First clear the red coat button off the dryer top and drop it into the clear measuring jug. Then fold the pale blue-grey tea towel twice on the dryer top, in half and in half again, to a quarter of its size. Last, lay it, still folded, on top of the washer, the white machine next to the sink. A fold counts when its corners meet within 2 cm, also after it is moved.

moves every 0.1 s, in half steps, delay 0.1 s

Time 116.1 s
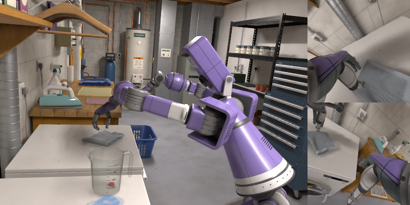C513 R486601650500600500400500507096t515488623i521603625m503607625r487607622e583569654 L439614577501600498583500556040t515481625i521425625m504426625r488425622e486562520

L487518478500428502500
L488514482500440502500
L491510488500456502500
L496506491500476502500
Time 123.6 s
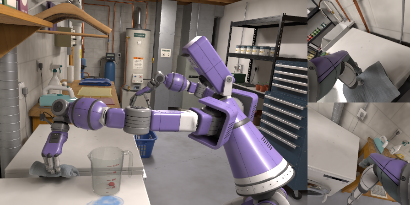C513 R486601650500600500400500507096t515488623i521603625m503607625r487607622e583569654 L417620462500599511500489599007t513474624i522451625m504451627r487452622e491570469

L513506419502498500500
L515508417502500500500
L514512423502500500500
L513514430
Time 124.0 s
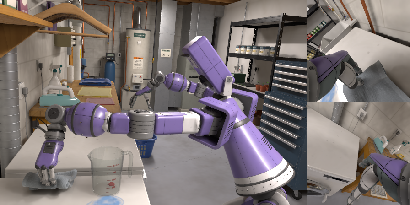C513 R486601650500600500400500507096t515488623i521603625m503607625r487607622e583569654 L419622444501599512498488599007t513474624i522451625m504451627r487452622e495571462

L510516441
L510520451500500502500
L509522457
L506520462
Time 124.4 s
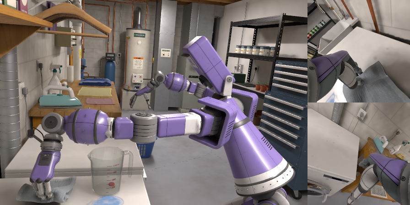C513 R486601650500600500400500507096t515488623i521603625m503607625r487607622e583569654 L422625431500599513498487599007t513474624i522451625m504451627r487452622e497573458

L503512477
hold
hold
hold
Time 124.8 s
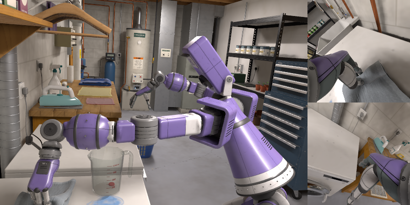C513 R486601650500600500400500507096t515488623i521603625m503607625r487607622e583569654 L423628426500599513498487599007t513474624i522451625m504451627r487452622e498574458

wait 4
Lt507459483i496521489m502512493r500499500
Lt505475492i498505497m500498497r499490501
Lt503498499i500483501m500480501r499479502
Lt503511500i500472500m502475500r500472500
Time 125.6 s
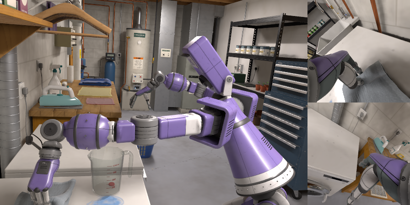C513 R486601650500600500400500507096t515488623i521603625m503607625r487607622e583569654 L423628426500599513498487599009t512472624i521448626m502447626r487447622e498574458

Lt502516500i500474498m502481498
Lt501516500i499480497m502485497r501489498
Lt500506500i499494499m501493499r501496499
Lt500500501i500500501m500497500
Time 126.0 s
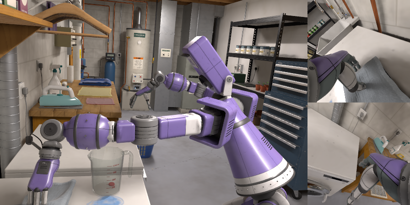C513 R486601650500600500400500507096t515488623i521603625m503607625r487607622e583569654 L423628426500599513498487599050t515486624i521419624m504423625r487422622e498574458

hold
Lt500498500i500502500
L500490502i500501500
L499466504i500501500
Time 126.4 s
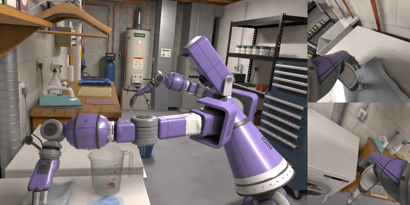C513 R486601650500600500400500507096t515488623i521603625m503607625r487607622e583569654 L423628426500599513498487599048t515485625i521421625m504421625r488421621e498574458

L498442509
L499428515
L499426525500504498500
L500432545496508499500
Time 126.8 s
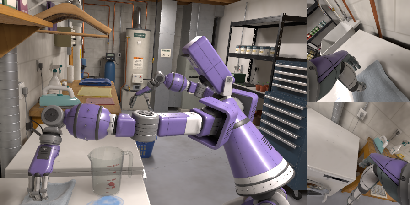C513 R486601650500600500400500507096t515488623i521603625m503607625r487607622e583569654 L423615428500599513498487599048t515485624i521422625m504421625r488421621e497571458

L500440567494512499500
L504456583492514500500
L504470593492516500500
L502480602492516500500e494490510
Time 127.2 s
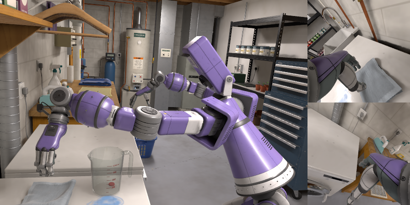C513 R486601650500600500400500507096t515488623i521603625m503607625r487607622e583569654 L423604443501600508508492599048t515485624i521422625m504421625r488421621e499568457

L499488607494514499500e490490519
L497494609496514501500e485488526
L497498609496514501500e479492533
L499498609496514499500e478492540
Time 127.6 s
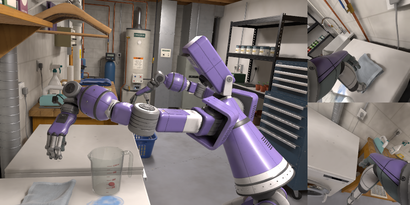C513 R486601650500600500400500507096t515488623i521603625m503607625r487607622e583569654 L423602465501600502519497598048t515485624i521422625m504421625r488421621e497566460

L497498601496512501500
L497498582498510500500
L498500556500508500500
L500500527
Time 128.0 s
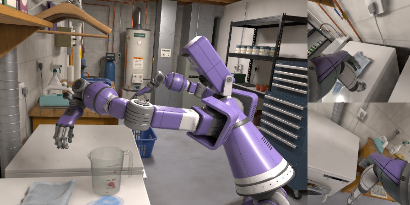C513 R486601650500600500400500507096t515488623i521603625m503607625r487607622e583569654 L422601485500600500527500596048t515485624i521422625m504421625r488421621e492564468

hold
hold
hold
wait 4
L502510518492496502500
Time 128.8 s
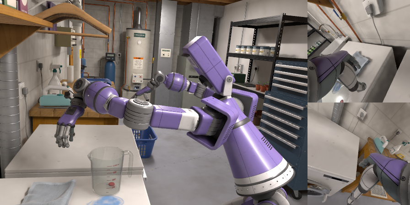C513 R486601650500600500400500507096t515488623i521603625m503607625r487607622e583569654 L422601487500600500528500596048t515485624i521422625m504421625r488421621e491564470

L504520538484494503500
L506530558478492503500e480500551
L509536568476490503500e478490568
L509536572475488506500e479484582
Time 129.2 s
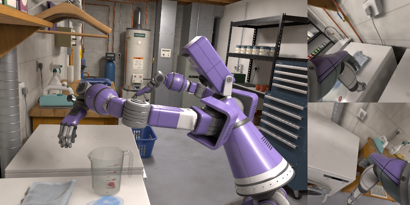C513 R486601650500600500400500507096t515488623i521603625m503607625r487607622e583569654 L423605494499599490524510597048t515485624i521422625m504421625r488421621e488565476

L507536570473490506500e481490592
L507536570473490506500e487492601
L509536570475490506500e490502606
L506530558478490505500e498512595
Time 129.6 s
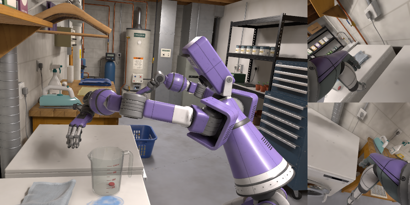C513 R486601650500600500400500507096t515488623i521603625m503607625r487607622e583569654 L425613508497595470515530594048t515485624i521422625m504421625r488421621e484562496

L505524542484492503500e500516574
L503512522e500508539
L501504506498500500500e500500510
L500500500
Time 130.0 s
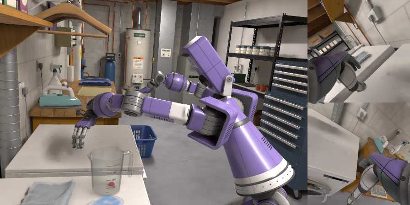C513 R486601650500600500400500507096t515488623i521603625m503607625r487607622e583569654 L426617517496591459509541591048t515485624i521422625m504421625r488421621e484565511

hold
hold
L500500500
hold
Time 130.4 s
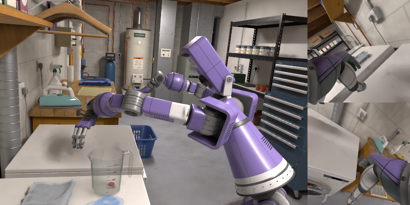C513 R486601650500600500400500507096t515488623i521603625m503607625r487607622e583569654 L426617517496591459510541591048t515485624i521422625m504421625r488421621e484565511

hold
hold
hold
hold
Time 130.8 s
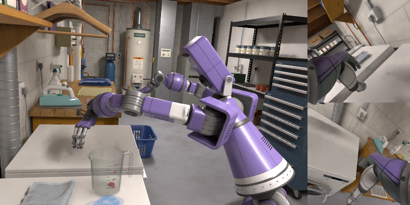C513 R486601650500600500400500507096t515488623i521603625m503607625r487607622e583569654 L426617517496591459510541591048t515485624i521422625m504421625r488421621e484565511

done
